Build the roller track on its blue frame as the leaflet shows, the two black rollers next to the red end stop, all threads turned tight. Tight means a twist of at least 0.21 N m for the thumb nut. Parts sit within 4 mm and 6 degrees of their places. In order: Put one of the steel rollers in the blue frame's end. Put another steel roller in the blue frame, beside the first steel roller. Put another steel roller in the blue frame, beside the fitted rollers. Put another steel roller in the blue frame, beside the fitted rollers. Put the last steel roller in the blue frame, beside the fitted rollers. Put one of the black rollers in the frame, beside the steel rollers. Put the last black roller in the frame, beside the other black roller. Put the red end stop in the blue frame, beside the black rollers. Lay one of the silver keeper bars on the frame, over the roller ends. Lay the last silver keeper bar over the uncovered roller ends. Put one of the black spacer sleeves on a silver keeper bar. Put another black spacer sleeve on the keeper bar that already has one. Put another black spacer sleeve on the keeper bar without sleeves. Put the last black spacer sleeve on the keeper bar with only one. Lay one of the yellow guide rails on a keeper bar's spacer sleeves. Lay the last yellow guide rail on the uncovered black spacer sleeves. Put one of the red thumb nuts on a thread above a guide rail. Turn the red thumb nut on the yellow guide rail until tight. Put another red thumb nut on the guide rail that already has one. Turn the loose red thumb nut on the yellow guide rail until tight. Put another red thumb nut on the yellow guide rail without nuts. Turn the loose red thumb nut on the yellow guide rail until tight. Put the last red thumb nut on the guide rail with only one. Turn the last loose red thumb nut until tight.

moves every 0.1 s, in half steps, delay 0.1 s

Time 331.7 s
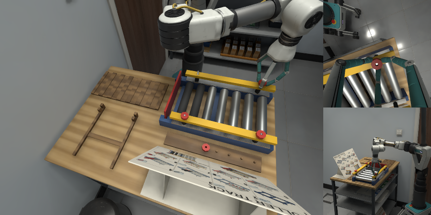C555 R598642374500600499524499403024t500480698i516509699m486511699e506571372

R497496506500648500500e498488502
R497496506500648500500
R499496506500640500500
R499496506500600500500
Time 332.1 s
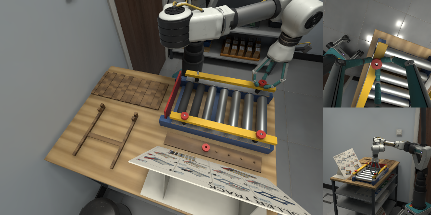C555 R598642374500600499441499420024t500479698i516508699m486511699e506570373

R501496506500554500500
Rt500509498i489495496m508489496
hold
R500496504t500510498i487493496m510487495
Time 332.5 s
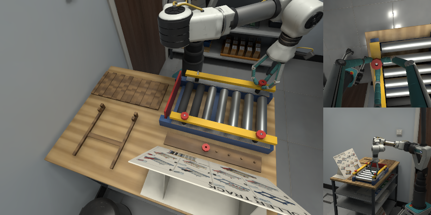C555 R598642374500600500417499444025t500479699i516509699m486511699e506570373

Rt500508498i490494497m508490496
R500496504500498500500t500503499i497498499m503497499
R501496506500496500500t500500499i501500500m500501500
R501496506500484500500t500499500i501501500m499501500
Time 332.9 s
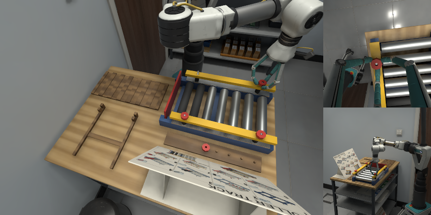C555 R598642374500600500417500444026t500478699i516509699m485511700e506570373

R502496504500464500500t500498500i501501500m498501500
R500498502500426500500t500497500i502501499e498504500
R500498502500392500500m498501500
R500498502500368500500t500501500i502500500
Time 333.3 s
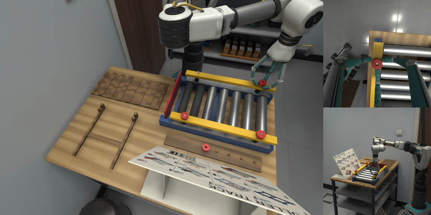C555 R598642374500600500436500424032t500476699i519512699m483512700e506570373

R500496504500360500500t500501500e496508500
R500496504500358500500i502501501m496501500
R500496504500358500500t500499501m496500500
R500498502500356500500t500498501e496506500
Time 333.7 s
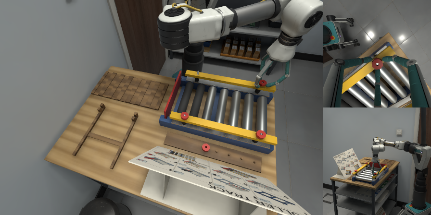C555 R598641374500600500512500401035t500476699i521512699m480513700e506571373

R500498502500356500500
R500498502500356500500
R500498504500358500500i501501500
R500498502498358500500e498506500
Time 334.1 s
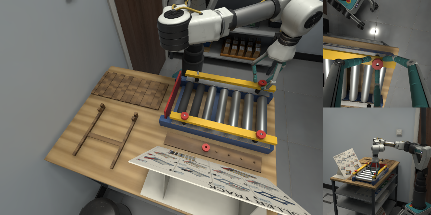C555 R598642374501600500583500444037t500475700i521512700m478513700e506572372

R502496502498358500500i501500500
R502496502498356500500
R500496504500356500500
R500498502500356500500e498506500
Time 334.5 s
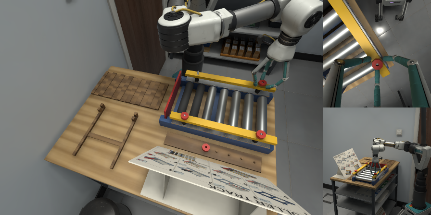C555 R598641374501600500597499525038t500475700i522512700m478513700e506573372

R500498502500358500500
R500496502498358500500
R502498504498356500500
R500498502498356500500e498506500
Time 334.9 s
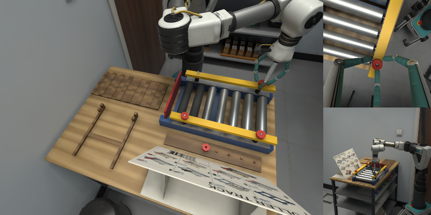C555 R598641374501600501545499589038t500475700i522512700m478513700e506574372

R500498504500356500500
R500496502500358500500
R502496504500358500500
R502498502498358500500e498504500
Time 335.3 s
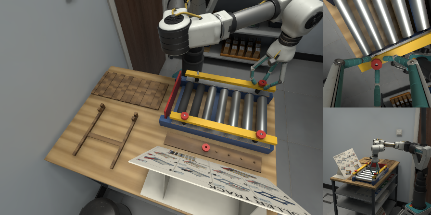C555 R598642374500600501462499593038t500475700i522512700m478513700e506575372

R500496502498356500500
R500498504498356500500
R500496504500364500500
R500498504500404500500
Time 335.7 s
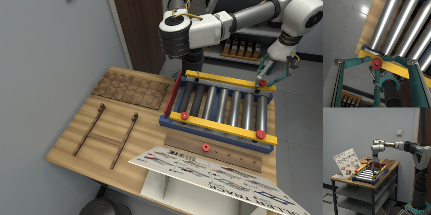C555 R598641374500600500405500533038t500475700i522512700m478513700e507576372

R500498502500450500500
hold
hold
hold
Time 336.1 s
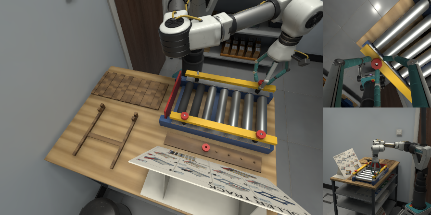C555 R598642374500600500400500501038t500475700i522512700m478513700e507577372

Rt500503500i497499500m503498500
R500496504500502500500t500505500i495498500m505497500
R502496504500508500500t500505500i495498500
R502496504500522500500t500505500i495497500m505497500
R500498502500560500500t500500499i495497500m505497500e500496500
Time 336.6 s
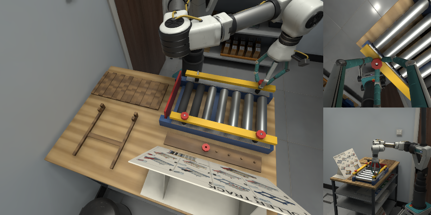C555 R598641374500600500400500504029t500479700i518511700m483510700e507577372

R500498502500600500500t500503499i497498499m503498499
R500498502500630500500t500509497i490495496m508493496e494490501
R500498502500640500500t500515496i485492494m514489494
R500496502500644500500t500513496m514488494
